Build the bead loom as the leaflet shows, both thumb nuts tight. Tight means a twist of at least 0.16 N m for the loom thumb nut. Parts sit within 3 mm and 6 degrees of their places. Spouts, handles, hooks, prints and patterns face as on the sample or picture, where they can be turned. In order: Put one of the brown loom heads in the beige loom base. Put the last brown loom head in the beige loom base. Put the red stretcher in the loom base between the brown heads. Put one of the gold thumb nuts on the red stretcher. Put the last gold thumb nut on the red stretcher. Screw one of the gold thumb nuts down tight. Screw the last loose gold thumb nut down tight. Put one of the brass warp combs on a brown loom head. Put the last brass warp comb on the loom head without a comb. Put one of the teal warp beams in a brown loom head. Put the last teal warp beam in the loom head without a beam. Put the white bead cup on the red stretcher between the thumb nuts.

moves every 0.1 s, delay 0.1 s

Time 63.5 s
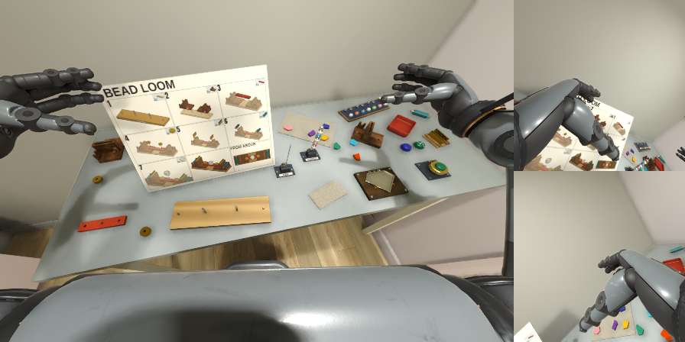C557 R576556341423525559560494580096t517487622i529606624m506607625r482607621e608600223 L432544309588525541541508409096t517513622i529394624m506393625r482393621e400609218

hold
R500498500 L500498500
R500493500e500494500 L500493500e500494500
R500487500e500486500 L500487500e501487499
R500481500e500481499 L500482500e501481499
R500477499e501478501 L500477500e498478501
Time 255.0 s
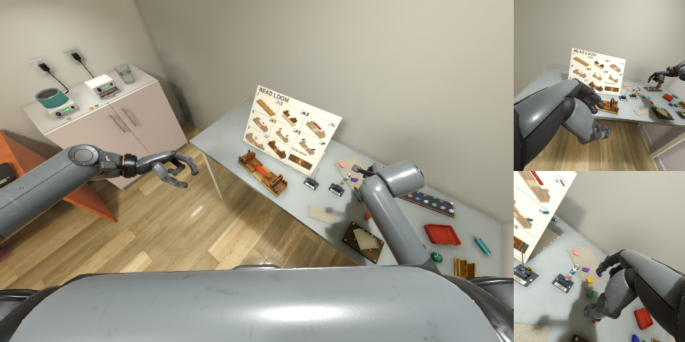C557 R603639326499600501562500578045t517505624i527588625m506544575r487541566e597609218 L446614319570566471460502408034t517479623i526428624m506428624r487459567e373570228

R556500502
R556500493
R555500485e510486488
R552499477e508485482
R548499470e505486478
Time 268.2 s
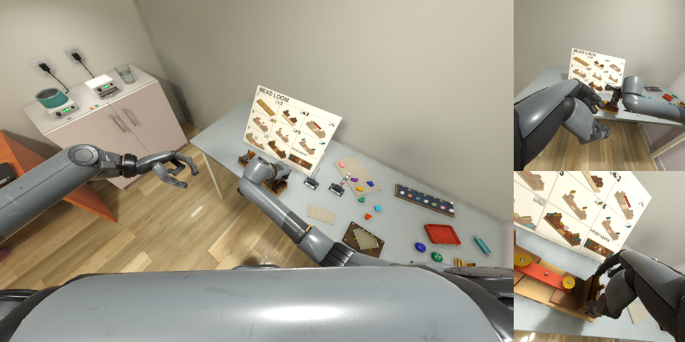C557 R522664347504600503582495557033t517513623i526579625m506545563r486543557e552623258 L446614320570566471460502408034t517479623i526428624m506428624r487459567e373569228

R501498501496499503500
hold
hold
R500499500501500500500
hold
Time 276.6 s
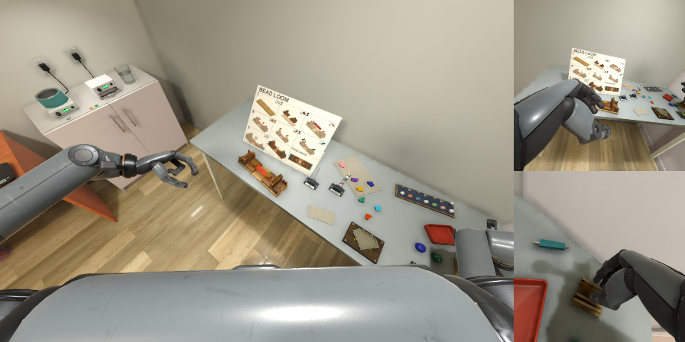C557 R691675260501600501582500443016t517531624i525563624m506563625r487540567e599608220 L446614319570566471460502408034t517479623i526428624m506428624r487459567e373569228

hold
R500501500
hold
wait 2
Rt500506500i500497501m500495500
hold
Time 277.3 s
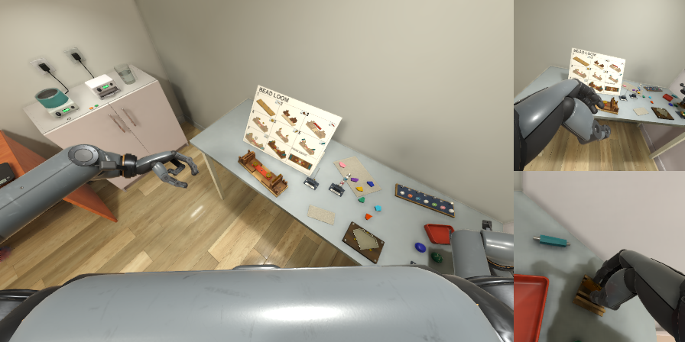C557 R691677260501600501582500443015t517531624i525563624m506563625r487540567e599609221 L446614320570566471460502408034t517479623i526428624m506428624r487459567e373569228

Rt500506500i500495500m500495500
Rt500505500i499493500m500495500
Rt500505500i499494500m500495500
Rt500503500i499493500m500495500
Rt501514495i499493497m500494497r500500499
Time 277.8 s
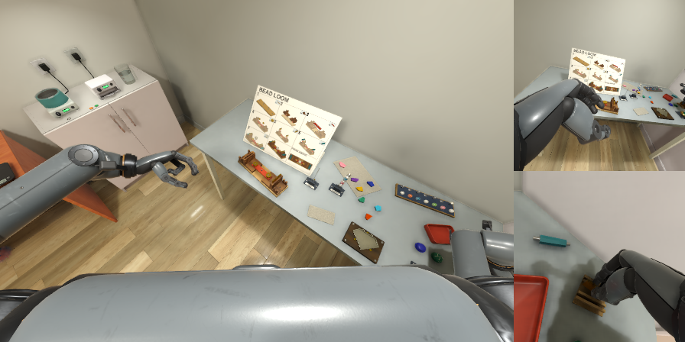C557 R691676260501600501582500443002t517538625i524556626m506556625r487540567e599608221 L446614320570566471460502408034t517479623i526428624m506428624r487459567e373569228

Rt503528486i499487493m500489493r500500497
Rt506538478i499482490m500484489
Rt506536480i498481490r500500497
Ri498479490m500482490r500500497
Rr500500497
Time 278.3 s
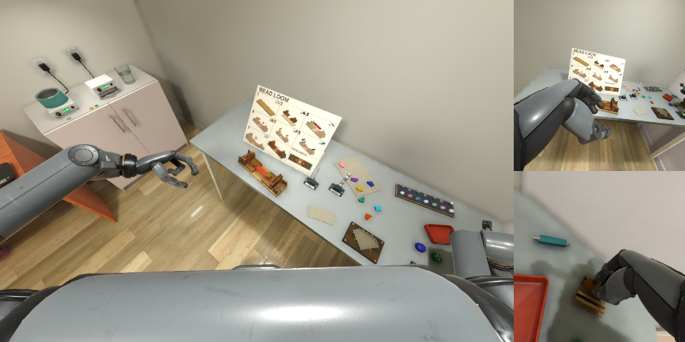C557 R691677260501600501582500443000t517542623i524556625m506555624r487540563e599609221 L446614320570566471460502408034t517479623i526428624m506428624r487459567e373569228

Rr500500497
hold
Rr500501497
R500496500
R500491500
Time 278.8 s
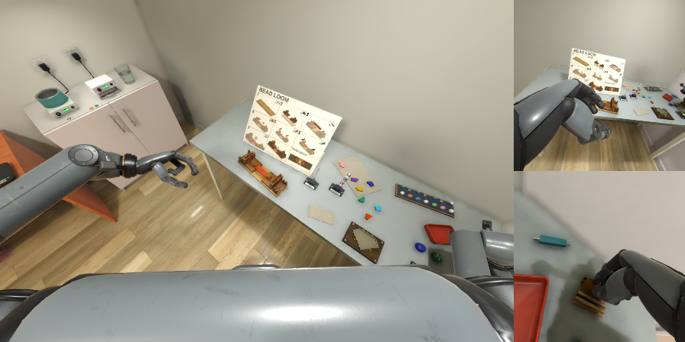C557 R691676260501600501582500443000t517541623i524556625m506555624r487541558e599609221 L446614320570566471460502408034t517479623i526428624m506428624r487459567e373569228

R500482500r500501499
R499472500500499500500
R495458503500495500500e502491480
R488443507499489500500e501488472
R476439514499485500500e497489472
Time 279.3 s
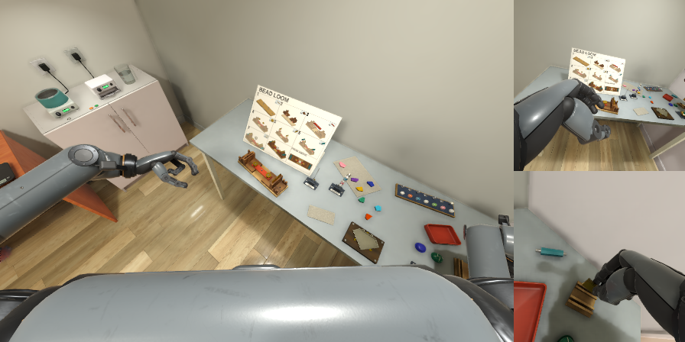C557 R689657261501600501587499450000t517541623i524556625m506555624r487542557e599605212 L446614319570566471460502408034t517479623i526428624m506428624r487459567e373569228

R462447523500483500500e492493475
R450462530500481500500e489497479
R442478535499479500500e488500483
R438489538499477501500e488501486
R437496538500476501500e490501489
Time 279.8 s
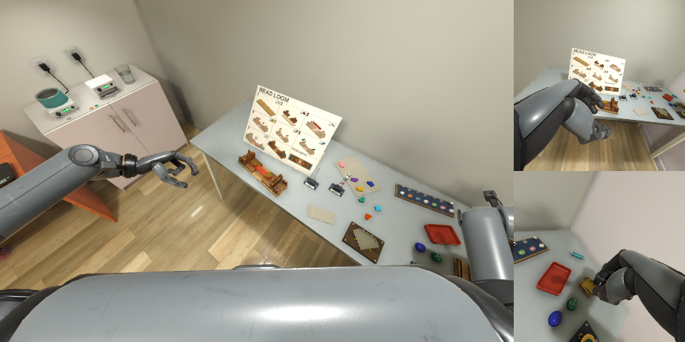C557 R662639277502600500599498485000t517541623i524556625m506555624r487542557e594603201 L446614320570565471460502408034t517479623i526428624m506428624r487459567e373570228

R438499538500475500500e493500491
R437501538500474500500e497498495
R437501539501473501500e500498498
R437501539500472501500e504499502
R437501539500471500500e508499507
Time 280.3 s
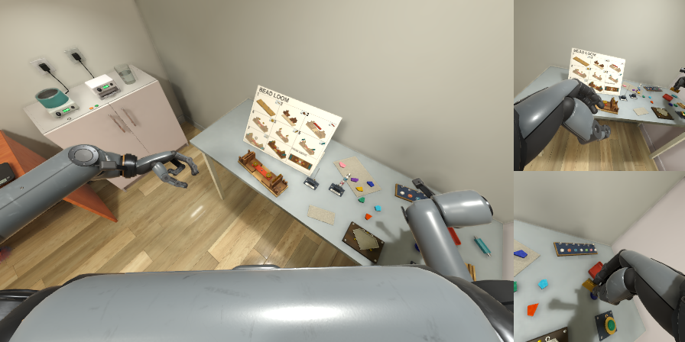C557 R632639296503600501596497528000t517541623i524556625m506555624r487542557e592603199 L446614320570566471460502408034t517479623i526428624m506428624r487459567e373569228

R437501539501471500500e511499511
R436501539501470501500e513501517
R436500539501469501500e514503523
R437500539501469501500e514504529
R437500539501470501500e513505535
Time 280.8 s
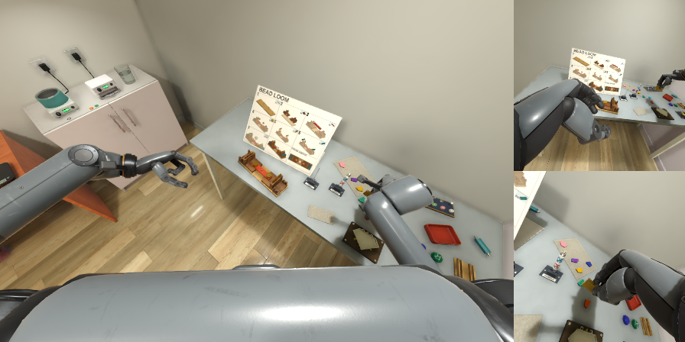C557 R594639318502600503563496578000t517541623i524556625m506555624r487542557e600604210 L446614320570566471460502408034t517479623i526428624m506428624r487459567e373569228

R436501538501470500500e511506541
R436501539501469500500e509507545
R437500539501470501500e505507549
R437500539501471501500
R437500539501471501500
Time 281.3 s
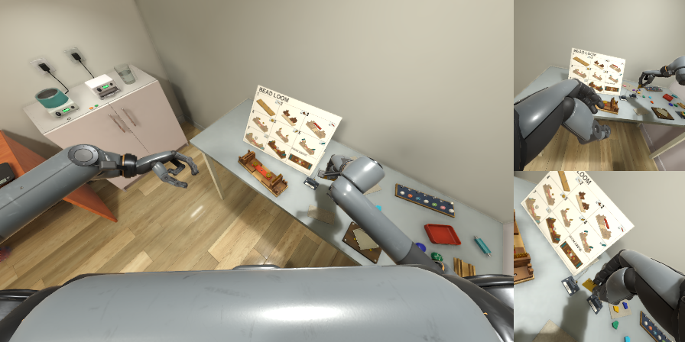C557 R560639338501600505513495599000t517541623i524556625m506555624r487542557e603607235 L446614320570566471460502408034t517479623i526428624m506428624r487459567e373569228

R437500539501472501500t507534482i498478490r500501499
R436500539501473501500
R436500539501474501500
R437500539501475501500
R437499539501476501500
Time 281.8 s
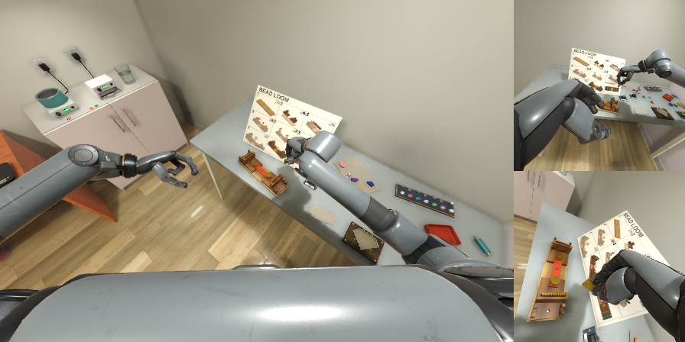C557 R527639359498600505465495594000t517541623i524556625m506555624r486543556e594608266 L446614320570566471460502408034t517479623i526428624m506428624r487459567e373569228

R437502539501477501500
R437506538501479501500
R441513536501482501500
R450522531502485501500
R463529522502488501500
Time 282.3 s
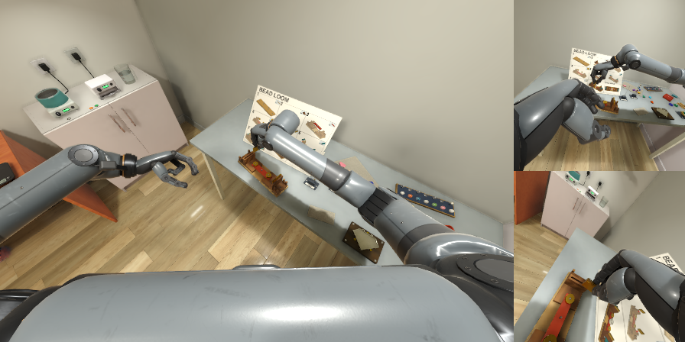C557 R496646378496600504434494575000t517541623i524556625m506555624r486543556e573602290 L446614319570566471460502408034t517479623i526428624m506428624r487459567e373569228

R479530513501492501500
R491526506501495501500
R497517502501497501500
R499508501
hold
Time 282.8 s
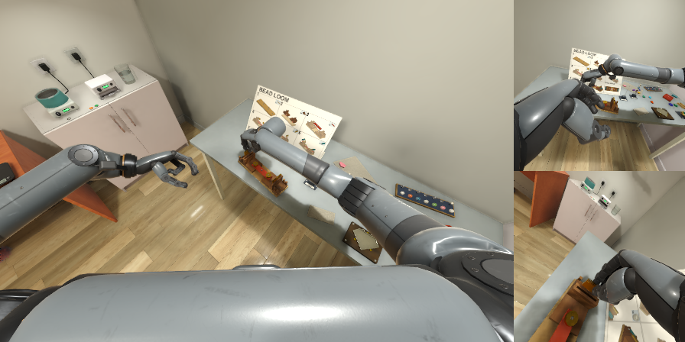C557 R490657382494600505428492569000t517541623i524556625m506555624r486543556e565601293 L446614320570566471460502408034t517479623i526428624m506428624r487459567e373569228

R500500500
hold
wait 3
R500500500
R499503499502500498500
R498505499504501496500
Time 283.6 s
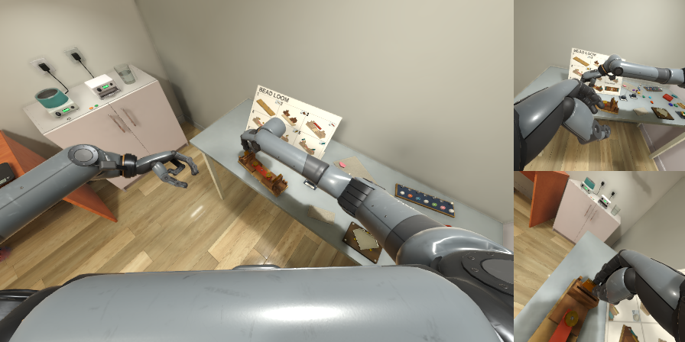C557 R490657382494600505428492569000t517541623i524556625m506555624r486543556e565602293 L446614320570566471460502408034t517479623i526428624m506428624r487459567e373569228

R498505498504501495500
R498505498504501496500
R498505499504501496500
R499505499503500497500
R500505499
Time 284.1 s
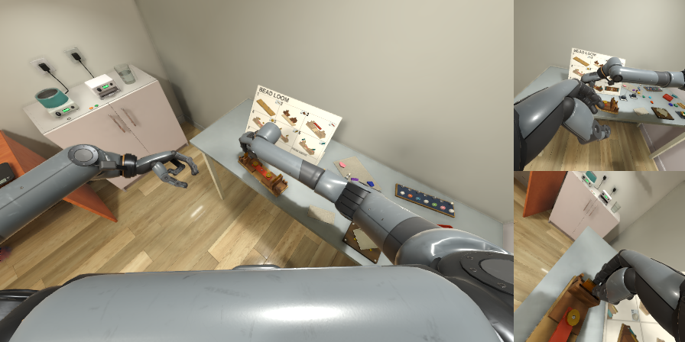C557 R489660381502599512428493569000t517541623i524556625m506555624r486543556e563603292 L446614320570566471460502408034t517479623i526428624m506428624r487459567e373569228

R502503499
R502501498500500501500
R500501498499500502500
R498502499497500503500
R499503500495500504500
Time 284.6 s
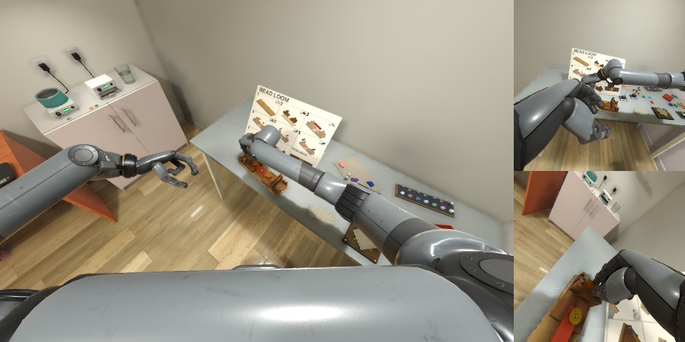C557 R489661381502599513428492569000t517541623i524556625m506555624r486543556e563604291 L446614320570566471460502408034t517479623i526428624m506428624r487459567e373569228

R501503501494500506500
R502502501496500505500
R502503501498500503500
R501504501
R501505500
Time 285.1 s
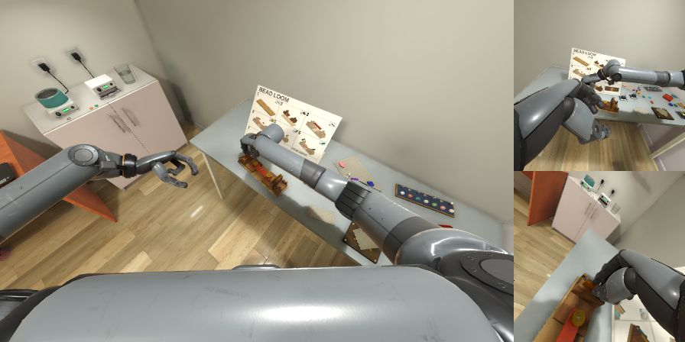C557 R489663381494600506429492570000t517541623i524556625m506555624r486543556e563603292 L446614320570566471460502408034t517479623i526428624m506428624r487459567e373569228

R501507500
R501508500
hold
R501504500
hold
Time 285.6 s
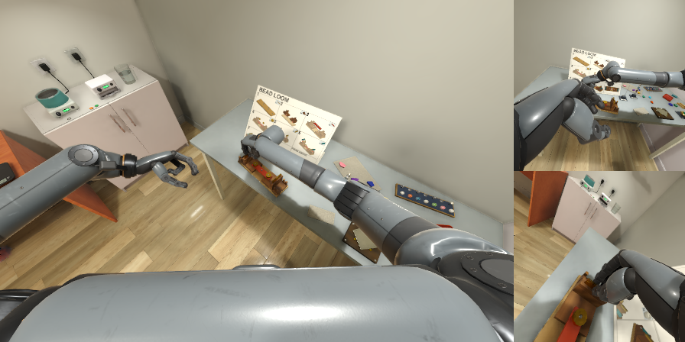C557 R489665381493600506429491570000t517541623i524556625m506555624r486543556e563603292 L446614320570566471460502408034t517479623i526428624m506428624r487459567e373569228

hold
R500504500
R500506500
R500508500500500500500
R500509500
hold
Rt507533482i498477489
R500506500
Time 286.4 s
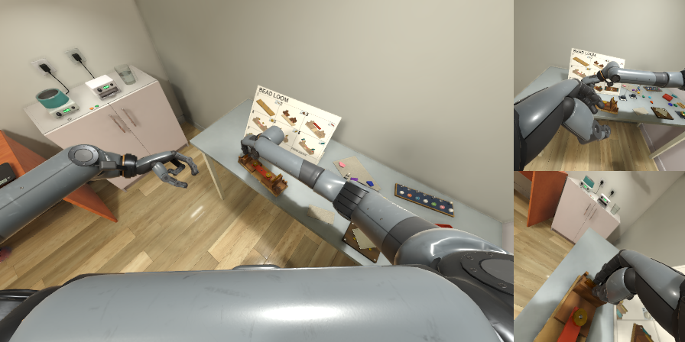C556 R489665382493600506429490570000t517541623i524556625m506555624r486543556e562603293 L446614320570566471460502408034t517479623i526428624m506428624r487459567e373570229

R500503500
R500500500
R500498500
hold
hold
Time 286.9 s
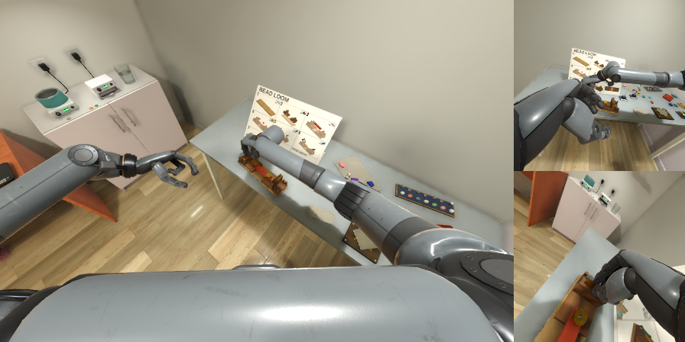C557 R489664381494600505429492570000t517541623i524556625m506555624r486543556e563603292 L446614319570565471460502408034t517479623i526428624m506428624r487459567e373569228

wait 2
R500500500t503518493i499488495m500491495
R500501500t500501500i500499500m500499500
Rt500499500i500501500m500501500
Rt500499500i500502500m500502500
Rt500499499i500502499m500502499
Rt500498500i500502500m500502500
Rt500492500i501506500m500507500r500499504
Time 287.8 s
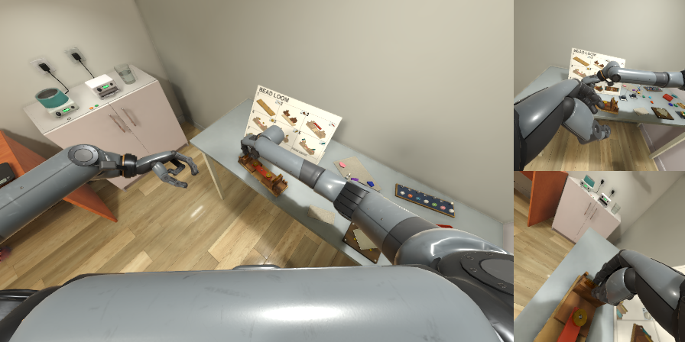C557 R489665381493600506429491570003t517538623i525558625m506558624r486543556e563603292 L446614320570566471460502408034t517479623i526428624m506428624r487459567e373569228

Rt500491500m500505500r500497506
Rt500494500i500503500r500497507
Rt500498500r500499505
R500499500t500498500i500502499m500502500r500500504
R500494500t500493500i501507499m500508500
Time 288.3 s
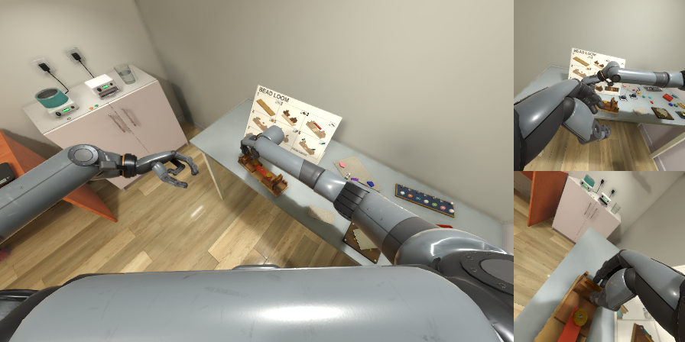C557 R489665381493600506429491570017t517530623i525563625m506563624r487540564e563603292 L446614320570566471460502408034t517479623i526428624m506428624r487459567e373569228

R501486500t500488500i501513500m500513500r500500502
R504472499t500484500i502516500m500516500e514494503
R510460497t500482500i502517500m500517500
R527455491t500482500i502517500m500517500
R546457486t500483500i501516500m500517500
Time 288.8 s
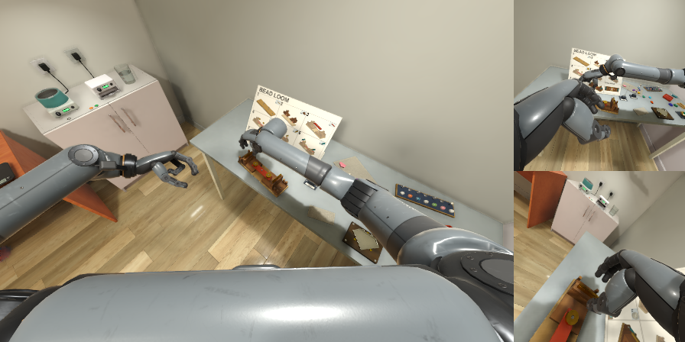C557 R493651380493600506429491570058t517510624i527584625m506584624r487540567e573601291 L446614319570565471460502408034t517479623i526428624m506428624r487459567e373570228

R560469482
R567482479t500494500
R571493478499501500500i500502500
R572498478500502499500
R571500478
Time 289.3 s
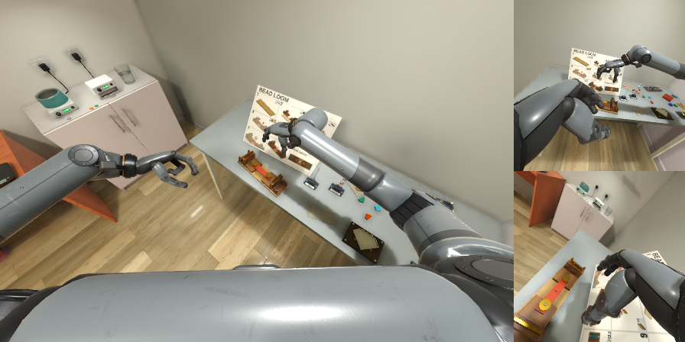C557 R526639370494600507430491570086t517495624i528598625m506598624r487540567e600597275 L446614320570565471460502408034t517479623i526428624m506428624r487459567e373570228

R571500478500501499500
R571500478500502499500
R571500478500503499500
R571500478500504498500
R570500478501505498500
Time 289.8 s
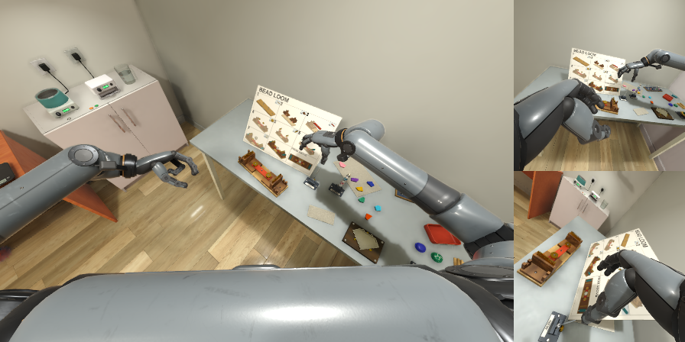C557 R564639358496600508432491573086t517496624i528598625m506598624r487540567e619584253 L446614320570565471460502408034t517479623i526428624m506428624r487459567e373570228

R569500478501505498500
R570500476501506497500
R569500475502507496500
R567500473502507496500
R565499471502508496500
